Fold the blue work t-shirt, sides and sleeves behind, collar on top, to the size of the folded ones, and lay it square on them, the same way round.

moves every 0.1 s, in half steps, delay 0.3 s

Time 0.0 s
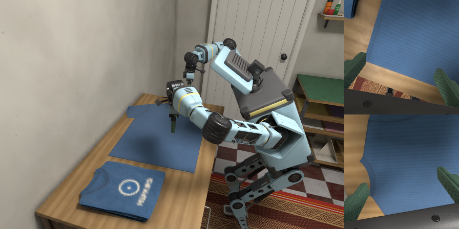C531 R530666609499600500493500400110e594603651 L505668502501600500506500600110e545625438

hold
L501494488
L504482468500498503500
L505472449502496504500
L506466438502496504500
L505462429501498506500
L506458425501496506500e536490445
L507456420501496506500e542488444
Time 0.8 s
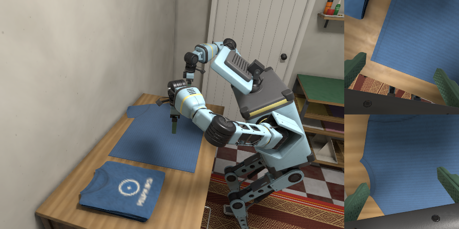C531 R530666609499600500493500400110e594603651 L506664494499600500504500600110e547624432

L508454419502496507500e542492447
L508456416502496507500e543494449
L508456419501496506500e539500454
L507458423501496506500e536500462
L505462429502496504500
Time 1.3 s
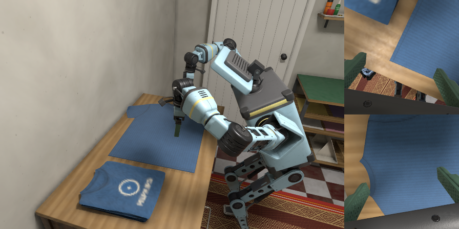C531 R530666609499600500493500400110e594603651 L508652472492600502501498600110e558622417

L506466438500496503500
L505470446499496504500
L503480465
L501492486
L498500499500500500500
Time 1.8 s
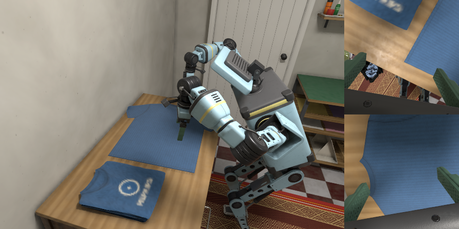C531 R530666609499600500493500400110e594603651 L510641453487599503497496600110e567622407

hold
hold
B499502494
B498509479
B496516461
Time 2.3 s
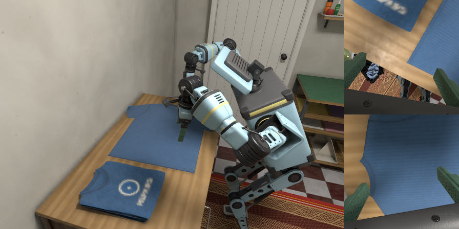C531 R530666609499600500493500400110e594603651 L510639450487599503497496600110e569622405

L501500496 B495520450
B495520451
B496516462
B498508480
hold
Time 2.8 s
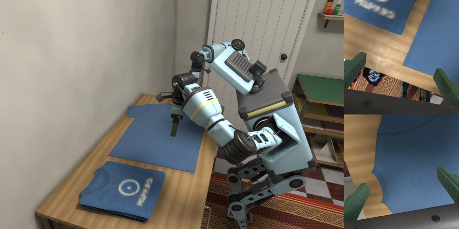C531 R542666615499600500481500402110e608603649 L503639459487599505509496600110e558622407

hold
hold
hold
hold
hold
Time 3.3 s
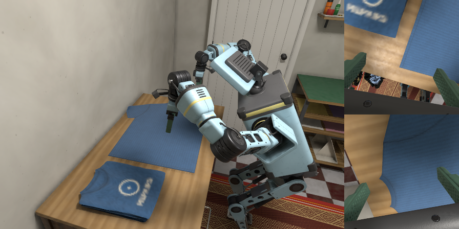C531 R547666617499600500476500403110e618603647 L500639464487599505514497599110e550622409

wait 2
R502500501
R504498505
R506498512502500501500
R509498519e516498502
R513496522502502501500e520496503
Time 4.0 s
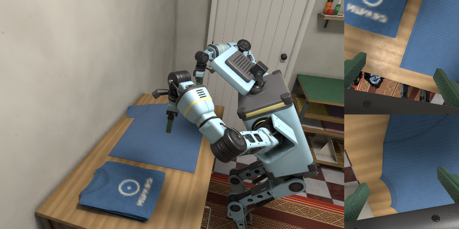C531 R547666617499600500476500403110e618603647 L500639463487599505514496599110e550622409

R515496526e524498505
R519496531502502501500e528500506
R522498534503502502500e532502507
R525498536e536502509
R529498539502502501500e538504509
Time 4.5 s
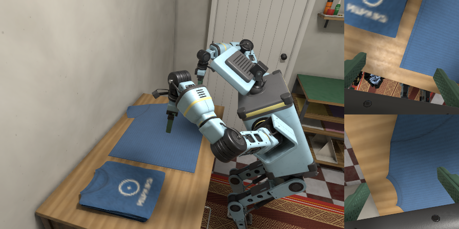C531 R551665623498600501475501403110e623603648 L500639464487599505514496599110e551622409

R532500541e543508509
R536502542502500501500e544512511
R537504540e546514512
R540510537499500502500e547516510
R539514534497498500500e549522511
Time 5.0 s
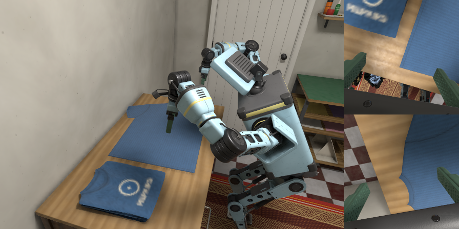C531 R558665634496600503474502404110e633605651 L500639464487599505514496599110e550622409

R541516533497496500500e546528512
R540520527496494502500e546530512
R537524520494494501500e543534512
R536530515494492501500e539538511
R533534509492488501500e536542512
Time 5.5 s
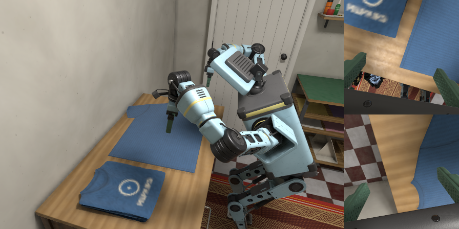C531 R569668643495600501476499403110e646611655 L500639464487599505514496599110e550622409

R529534501492486501500e532548514
R524538495492484501500e525550513
R518540486490482503500e518552513
R513538480490478503500e512556514
R506538475492476504500e503554512
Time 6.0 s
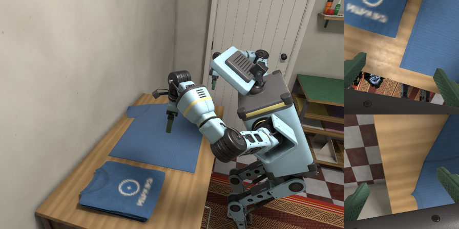C531 R577676646493600493485493401110e657622658 L500639464487599505514496599110e551622409

R501538468492474504500e496552512
R497536463492470504500e490552513
R495532459492468504500e482548511
R492530457495468504500e479546512
R489526454496468505500e473544513
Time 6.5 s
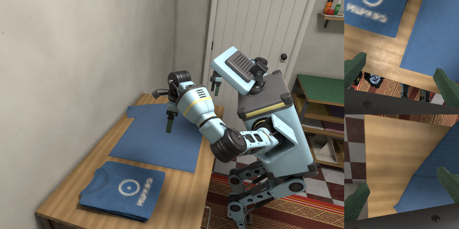C531 R580687639492598482510483402110e660637662 L500639464487599505514496599110e550622409

R487522453498466506500
R487518453499464504500
R489516452499462504500
R487512453501464506500e459520505 Le500502500
R489510457504464505500e460510507
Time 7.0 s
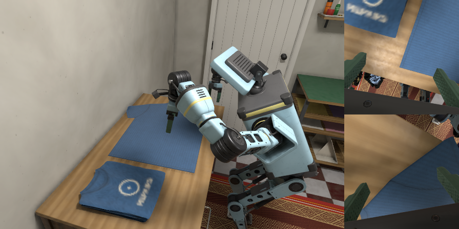C531 R578694628494597477538481410110e654649665 L500639464487599505514497599110e550622409

R488506459506462505500e454504505
R491506461506464505500e456502502
R495506466506468505500e460496500
R497504470508468503500e464494501
R496500475509470504500e466492499
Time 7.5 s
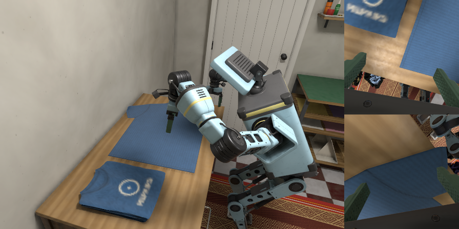C531 R575697615498598479571486431110e642654666 L500639464487599505514497599110e550622409

R495500479510472503500e467490501
R499502482509474502500e465488497
R499500484509476502500e471484499
R500498487509478502500e477484498
R500498490509480502500e477484498
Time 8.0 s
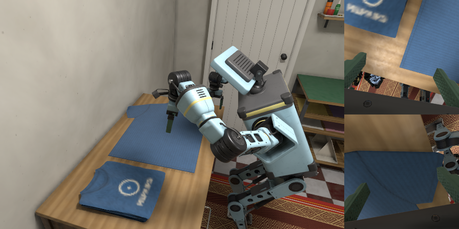C531 R574698607500599487588494453110e632652666 L500639464487599505514497599110e550622409

R500500493509484502500e481484499
R501500496507486500500
R500498497506488502500
R501500498506490502500e488490499
R501500498504492501500
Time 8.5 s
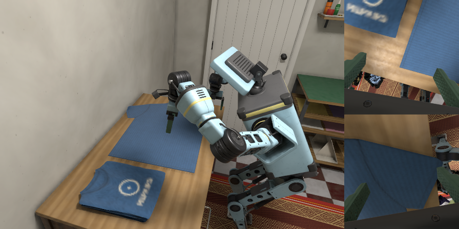C531 R574698605500600496595498470110e625648665 L500639464487599505514497599110e550623409

R501500498503496500500
R500500500501498498500
hold
hold
hold
